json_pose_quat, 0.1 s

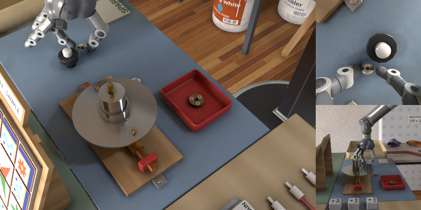R 642 -358 870, 0 0 -100, 73 -68 0, 29, tips 0 -28 176, 30 124 158, 0 24 178, -30 124 157. Camera 890 298 1515, -36 -47 -80, -80 60 0
{"arm": {"position": [0.642, -0.358, 0.870], "rotation": [0.002, 0.918, 0.397, -0.001], "gripper": 0.029, "thumb": [0.000, -0.028, 0.176], "index": [0.030, 0.124, 0.158], "middle": [0.000, 0.024, 0.178], "ring": [-0.030, 0.124, 0.157]}}

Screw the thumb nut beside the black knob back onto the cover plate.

{"arm": {"position": [0.642, -0.357, 0.863], "rotation": [0.000, 0.918, 0.397, 0.000], "gripper": 0.021, "thumb": [0.000, -0.024, 0.175], "middle": [0.000, 0.019, 0.177], "ring": [-0.030, 0.123, 0.158]}}
